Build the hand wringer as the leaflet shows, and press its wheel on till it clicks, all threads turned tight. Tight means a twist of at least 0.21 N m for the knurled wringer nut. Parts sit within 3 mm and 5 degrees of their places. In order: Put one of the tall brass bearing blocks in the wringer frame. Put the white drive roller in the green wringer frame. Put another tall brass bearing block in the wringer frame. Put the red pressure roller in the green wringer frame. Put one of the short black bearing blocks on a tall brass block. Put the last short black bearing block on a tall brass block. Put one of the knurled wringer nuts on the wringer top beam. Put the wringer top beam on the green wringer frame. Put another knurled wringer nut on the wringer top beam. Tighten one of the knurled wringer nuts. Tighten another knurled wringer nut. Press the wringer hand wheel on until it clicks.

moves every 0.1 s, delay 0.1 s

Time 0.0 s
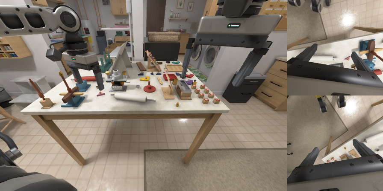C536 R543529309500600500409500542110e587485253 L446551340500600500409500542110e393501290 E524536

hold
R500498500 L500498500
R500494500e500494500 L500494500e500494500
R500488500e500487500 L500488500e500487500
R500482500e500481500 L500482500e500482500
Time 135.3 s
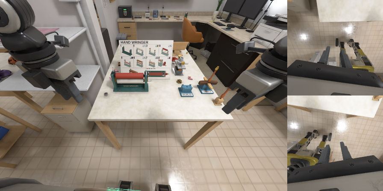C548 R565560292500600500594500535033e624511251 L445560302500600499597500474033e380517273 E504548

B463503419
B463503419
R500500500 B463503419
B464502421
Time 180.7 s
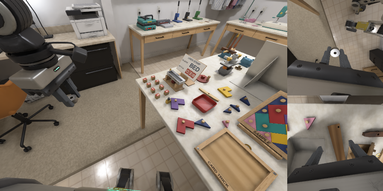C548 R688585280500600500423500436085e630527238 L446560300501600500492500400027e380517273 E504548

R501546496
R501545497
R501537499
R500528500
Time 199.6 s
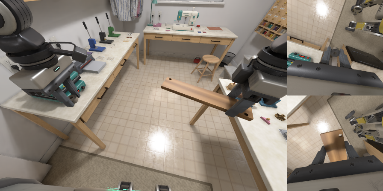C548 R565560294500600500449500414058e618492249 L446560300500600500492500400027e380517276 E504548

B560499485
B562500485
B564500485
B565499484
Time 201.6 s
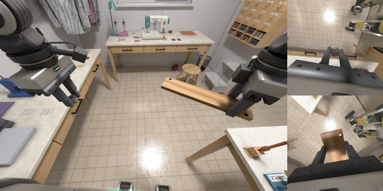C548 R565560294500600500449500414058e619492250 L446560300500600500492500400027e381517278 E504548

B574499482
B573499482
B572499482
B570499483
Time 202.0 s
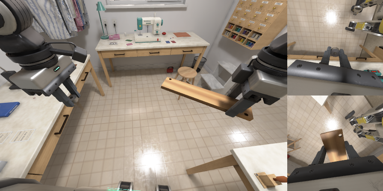C548 R565560294500600500449500414058e619492250 L446560300501600500492500400027e381517277 E504548

B569499484
B567499484
B566499484
B564499484
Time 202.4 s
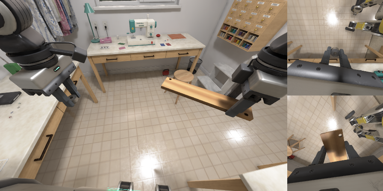C548 R565560294500600500449500414058e619492249 L446560300500600500492500400027e380517277 E504548

B562499485
B559499486
B557499486
B555500486
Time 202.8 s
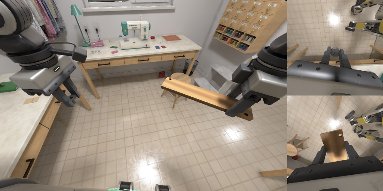C548 R565560294500600500449500414058e619492249 L446560300500600500492500400027e380517276 E504548

B552500487
B549499488
B547499489
B544500490
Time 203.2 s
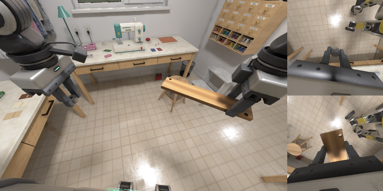C548 R565560294500600500449500414058e619492249 L446560300501600500492500400027e380517276 E504548

B541500490
B537500491
B534500492
B531500492
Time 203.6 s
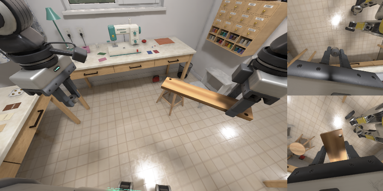C548 R565560294500600500449500414058e618492248 L446560300500600500492500400027e380517275 E504548

B528499493
B525499494
B522500495
B518500496
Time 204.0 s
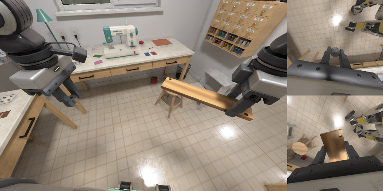C548 R565560294500600500449500414058e618492248 L446560300500600500492500400027e380517274 E504548

B514500497
B510500497
B507500498
B504500499
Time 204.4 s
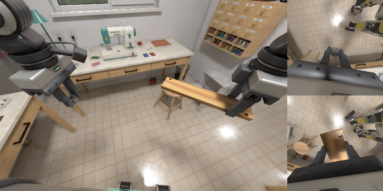C548 R565560294500600500449500414058e618492247 L446560300500600500492500400027e380517273 E504548

B502500499
B504500495
B508500491
B513500486
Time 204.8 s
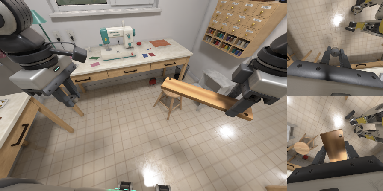C548 R565560294500600500449500414058e618492247 L446560300501600500492500400027e380517274 E504548

B517500481
B521500477
B524499473
B528499468
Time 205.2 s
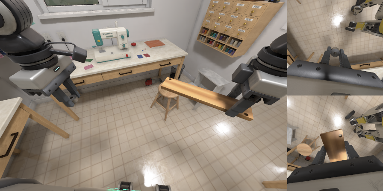C548 R565560294500600500449500414058e619492247 L446560300500600500492500400027e381517276 E504548

R501500500 L501500501 B532499463
B536499459
B540498456
B543498452
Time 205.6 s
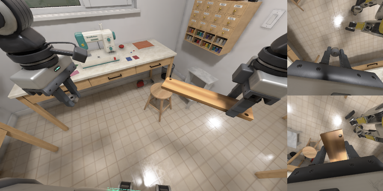C548 R566560294500600500449500414058e619492247 L446560300501600500492500400027e381517277 E504548

B546498448
B549498444
B553497441
B556497438
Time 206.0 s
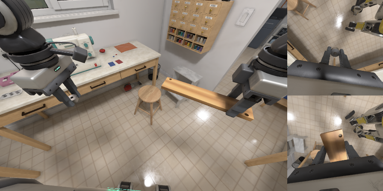C548 R566560294500600500449500414058e619492247 L446560300501600500492500400027e382517279 E504548

R501500500 B558496435
B560496431
B563496428
B565496426
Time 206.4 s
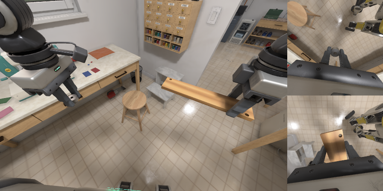C548 R566560294500600500449500414058e620492247 L446560300501600500492500400027e382517280 E504548

B567495425
B569495422
B571495420
B572495419
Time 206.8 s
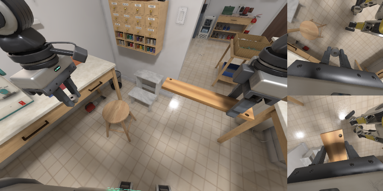C548 R566560294500600500449500414058e620492247 L446560300501600500492500400027e382517280 E504548

L501500500 B573494418
B574494416
B575494415
B575494415
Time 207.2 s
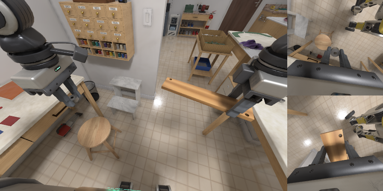C548 R566560294500600500449500414058e620492246 L446560300501600500492500400027e382517281 E504548

B575494415
B576494414
B576494414
B575494415
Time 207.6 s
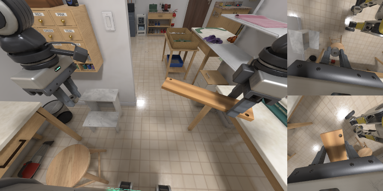C548 R566560294500600500449500414058e620492247 L446560300501600500492500400027e382517281 E504548

B574494416
B573494417
B573495418
B572495419
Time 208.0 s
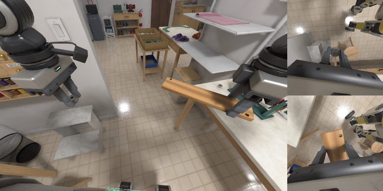C548 R566560294500600500449500414058e620492247 L446560300501600500492500400027e382516281 E504548

B570495421
B568495423
B566495425
B564496427
